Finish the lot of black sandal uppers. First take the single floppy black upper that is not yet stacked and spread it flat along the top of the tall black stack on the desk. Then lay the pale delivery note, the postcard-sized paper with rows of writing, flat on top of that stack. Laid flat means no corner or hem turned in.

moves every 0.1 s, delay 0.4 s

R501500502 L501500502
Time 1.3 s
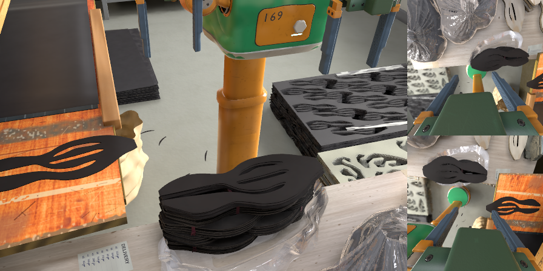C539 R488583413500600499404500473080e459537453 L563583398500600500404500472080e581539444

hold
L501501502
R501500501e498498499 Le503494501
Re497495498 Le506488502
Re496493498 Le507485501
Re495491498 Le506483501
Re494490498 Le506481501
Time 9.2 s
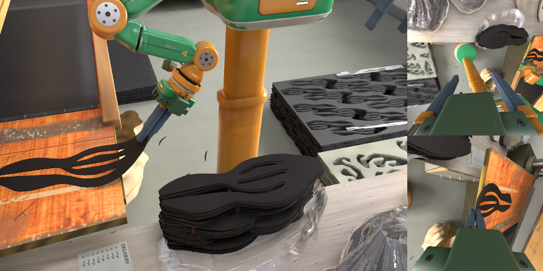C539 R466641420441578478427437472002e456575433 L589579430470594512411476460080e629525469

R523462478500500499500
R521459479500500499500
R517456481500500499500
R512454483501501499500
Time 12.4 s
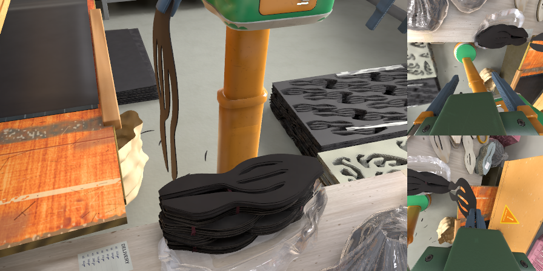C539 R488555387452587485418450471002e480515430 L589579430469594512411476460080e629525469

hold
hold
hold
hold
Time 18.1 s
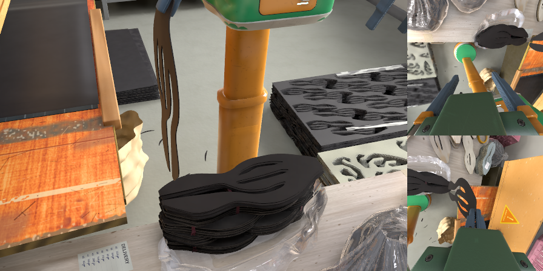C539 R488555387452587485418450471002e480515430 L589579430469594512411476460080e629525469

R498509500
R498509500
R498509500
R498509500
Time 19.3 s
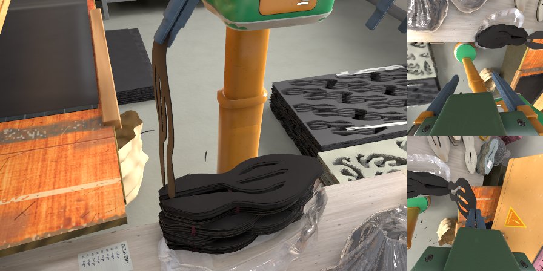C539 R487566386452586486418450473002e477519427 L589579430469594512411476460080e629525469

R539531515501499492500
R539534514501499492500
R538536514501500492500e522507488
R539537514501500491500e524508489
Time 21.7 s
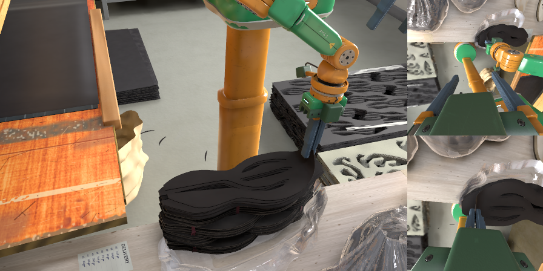C539 R559643411493599493405491471002e523553412 L590579430469594512411476460080e629525469

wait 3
R499499501500500500534
hold
R499500500
hold
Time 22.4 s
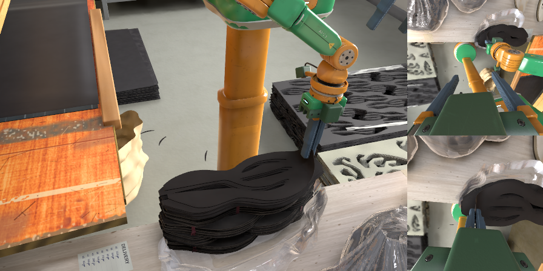C539 R559643411493599493405491471002e523553412 L590579430469594512411476460080e629525469

R499495501
R500486502
R497479500499500499500
R489477497497500499500
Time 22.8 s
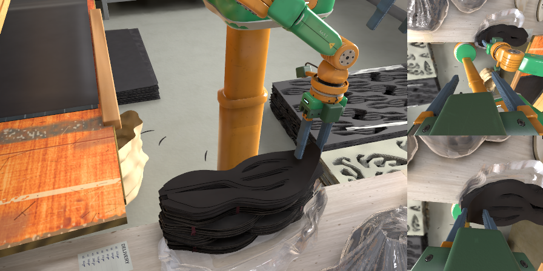C539 R559643411493599493405491471036e523553412 L590579430469594512411476460080e629525469

R476480493495499499500
R462486488492498498500
R455490487491498497500e460486494
R455492488491498498500e454496494
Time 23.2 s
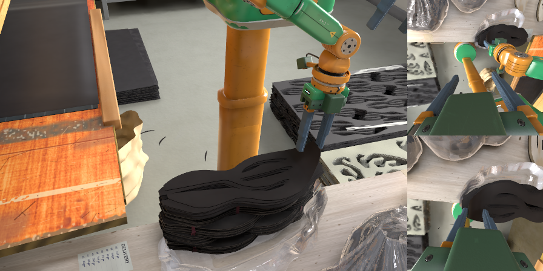C539 R559636411494599492405492471036e521549411 L590579430469594512411476460080e629525469

R462493490493499499500e457504496
R472495492495499499500e465507499
R482497496496499500500e478506500
R492499499
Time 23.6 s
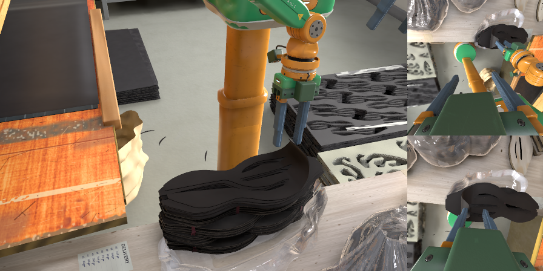C539 R543630406499598480405492469036e508540409 L589579430468594512412475460080e629525469

hold
hold
hold
hold
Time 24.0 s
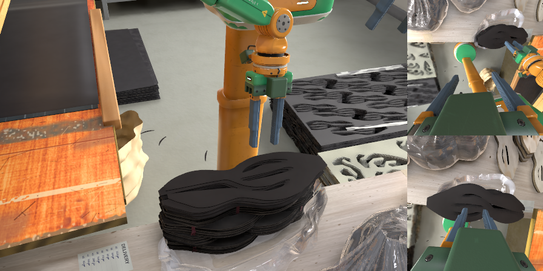C539 R533628403501596473406492468036e492542408 L589579430469594512411476460080e630525469

hold
hold
hold
R500501502
R501502504501500499500
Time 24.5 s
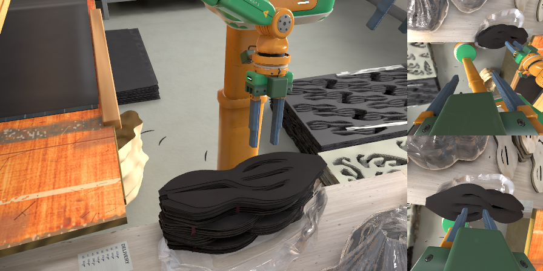C539 R533628403500596473406491468036e492543408 L589579430469594512411476460080e630525469

R505506511505498497500
R512511522510496494500
R519515532515495490500
R526516542520493486500
R533513550524492482500
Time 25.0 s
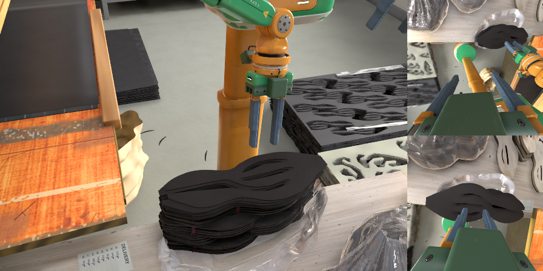C539 R533629403501596474406492468036e492543408 L589579430469594512411476460080e630525469

R540506555525493477500
R545497554525495471500e484535504
R548486549525499466500e480538508
R549476536522504462500e480536511
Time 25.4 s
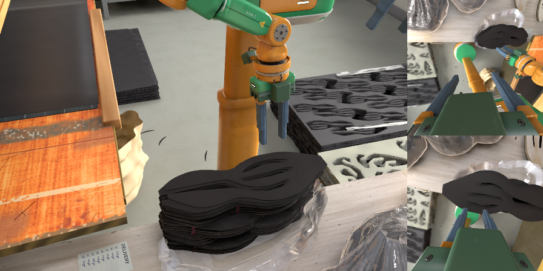C539 R541634416515599495408512462036e490549407 L589579430469594512411476460080e630525469

R546468518518511460500e480537516
R538466496513518461500e477536520
R525469473506527464500e476533525
R508478453500535469500e476528528
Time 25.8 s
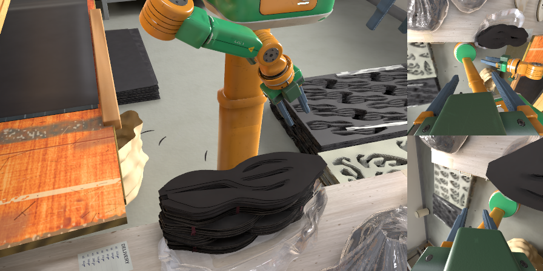C539 R560633438552580530426560469036e485563408 L589579430469594512411476460080e629525469

R486491439495540477500
R463505433490544487500
R440519432487547498500
R420528439485547508500
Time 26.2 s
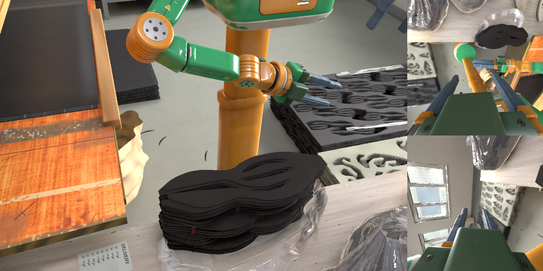C539 R576620435592534520466594496036e476578417 L589579430469594512411476460080e629525469

R405531453485545516500
R397529468485542523500
R395524483487538529500e484498527
R399516495489533531500e486496524
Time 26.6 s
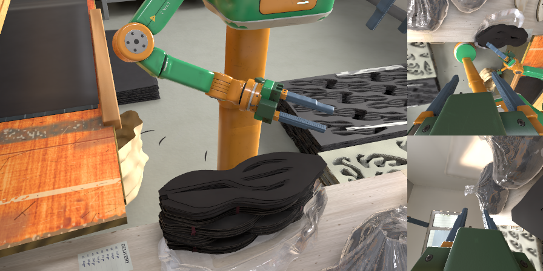C539 R561621407590513458484599497036e466585430 L589579430469594512411476460080e630525469

R406508504490528531500e488494519
R418501510492524530500e491494515
R432495513494519526500
R446493513495515522500
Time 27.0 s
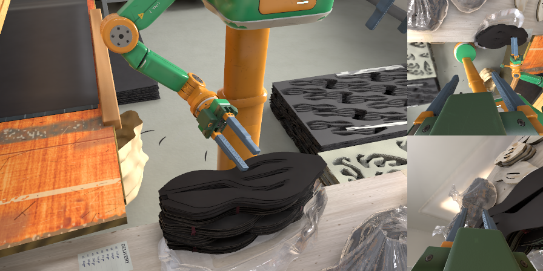C539 R518633393544520412450586495036e457585442 L589579430469594512411476460080e630525469

R461493510497511517500
R477494507498508511500
R489496504
R497499502499502502500
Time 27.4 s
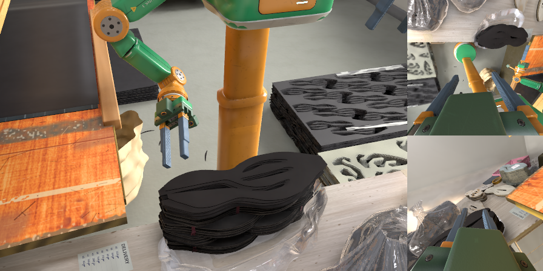C539 R482633397504519402419558508036e452581448 L589579430469594512411476460080e629525469

hold
hold
hold
hold
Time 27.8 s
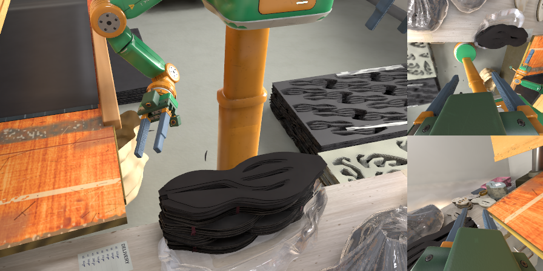C539 R471631400490515402411543516036e451580450 L589579430469594512411476460080e629525469

hold
R501500501
R502499501
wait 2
R500500501
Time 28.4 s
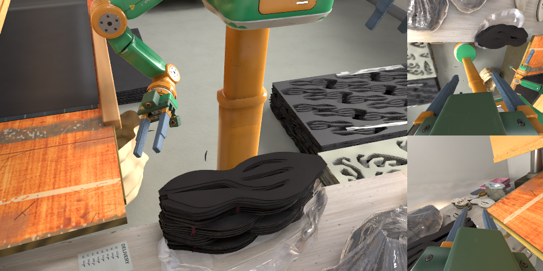C539 R471631400489515402411542517036e452580450 L589579430469594512411476460080e629525469

R500502501 L500502501
R500508501e499507502 L500508501e500508500
R500515501e499515501 L501515502e499516500
R500521501e500521500 L501521502e500521500
R500525501e502524501 L500526501e501522499
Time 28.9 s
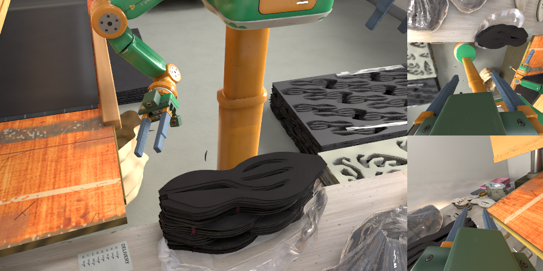C539 R471631400489515402411542517036e452581450 L589579430469594512411476460080e629525469

R501523501e501522501 L500524501e501521499
R500520501e500519500 L500520502e500520500
R500519502e499519500 L500519502e500520500
R500520502e499519500 L500519501e500520500
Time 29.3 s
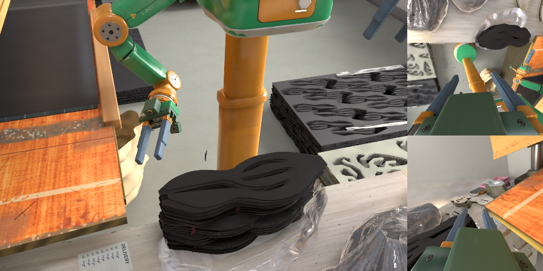C539 R471637400489515402411542516036e452587450 L589585430469594512411476460080e630531469

R500519501e499519499 L501519501e499520500
R501520501e500520499 L501521501e500521500
R501520501e500520500 L500521501e500520499
R500518501e499518500 L500518501e499519500
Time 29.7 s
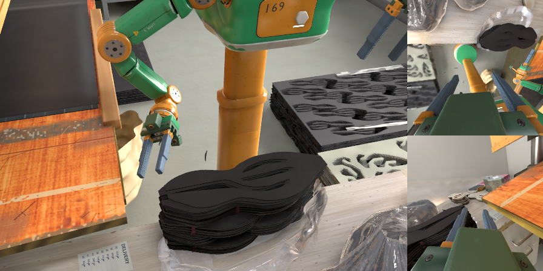C539 R471647400489515402411542516036e452596451 L589595430469594512411476460080e630540469

R500512501e497514499 L500512502e498517500
R500505501 L500505502
hold
hold
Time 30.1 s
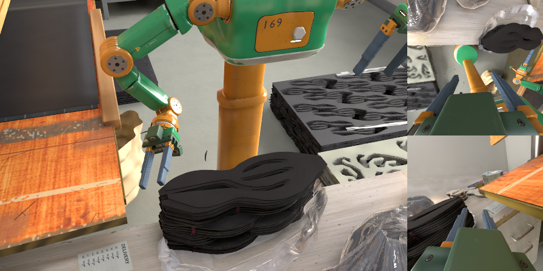C539 R471656400489515402411542516036e452605450 L589604430469594512411476460080e630549469

hold
hold
R496505493
R492511485
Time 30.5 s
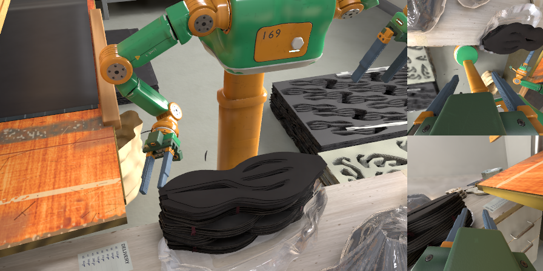C539 R471659400489515402411542517036e451609450 L589607430469594512411476460080e629553469

R489517477
R487520472
R485521469501500500500
R485520468
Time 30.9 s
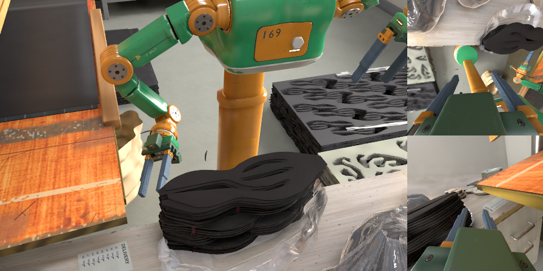C539 R470661397489515402411542516036e452609450 L589608430469594512411476460080e629553469

R488516467
R492511467
R496506473
R498503480
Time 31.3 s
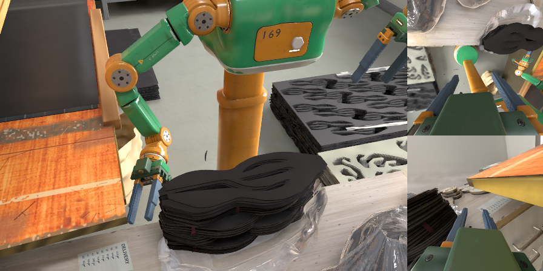C539 R464669384490514402411543515036e454613448 L589608430469594512411476460080e629553469

R499501490
hold
hold
hold
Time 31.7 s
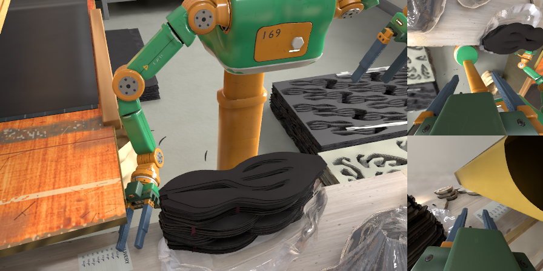C539 R461673371489514402411543516036e459617444 L589608430469594512411476460080e629553469

R500505501
R500510502
R501507506
R502507511502500499500
R503507517
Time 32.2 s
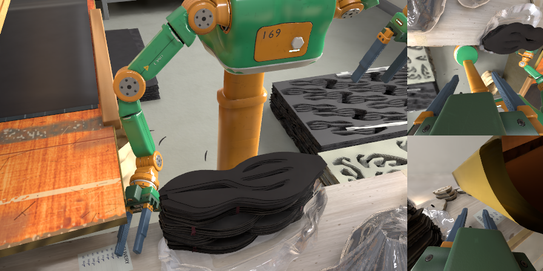C539 R461674370489515402411543516036e459617443 L589608430469594512411476460080e629553469

R503507522
R504507524
R504507525
R504507524
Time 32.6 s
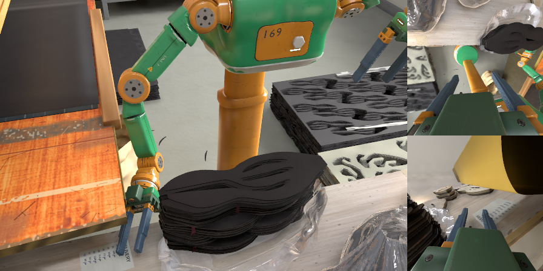C539 R461675371489513401410542515034e461619444 L590608430469594512411475460080e629553469

R503506522
R502505516e497498501
R501504509
R500500505
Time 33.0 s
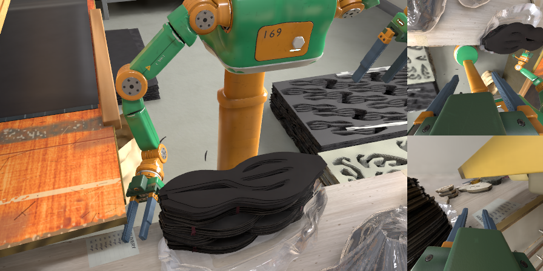C539 R463675380489513401410542515034e459619447 L590608430469594512411476460080e629553469

R499497504502500498500
R498494506501500495500
R497493510499501491500
R495495515498502487500
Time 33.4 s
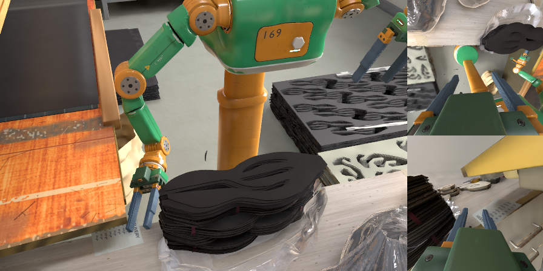C539 R464675386489513401410542515035e458618448 L590608430469594512411476460080e629554469

R494496519498502483500
R494497520498501482500
R493498520498501482500
R493498520497502482500
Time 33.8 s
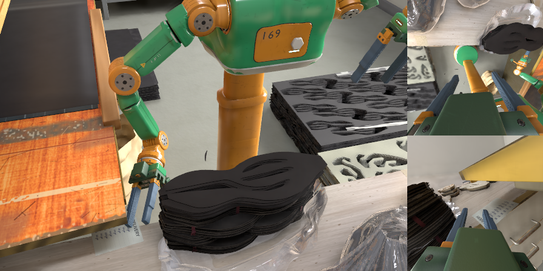C539 R463673388490515402414548516036e456615449 L589608430469594512411476460080e629554469

R493497520497502482500
R493497520498502481500
R493498518498502482500
R496503511498502482500
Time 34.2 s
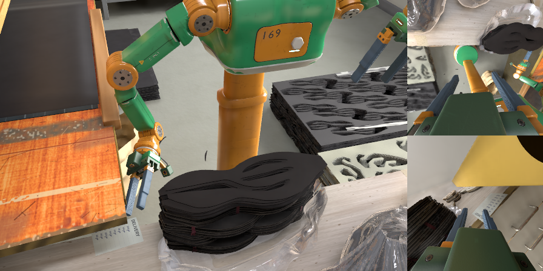C539 R460671397492515401430570516036e454614452 L589608430469594512411476460080e629554469

R498508503497502482500
R499512497497502482500
R500513494498502482500
R501513494499502482500
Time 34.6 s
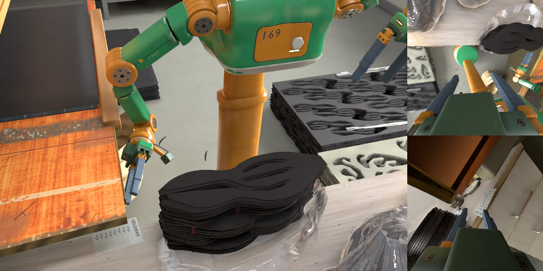C539 R457670405494513401453587514036e453614455 L589608430469594512411476460080e629554469

R500513495499502483500
R500510496499502487500
R500507497499501491500
R500504499500501495500
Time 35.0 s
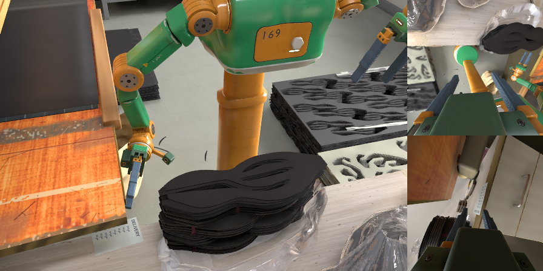C539 R456675404496510401479597511036e457619457 L589608430469594512411476460080e629554469

hold
hold
R500499495
R500499489
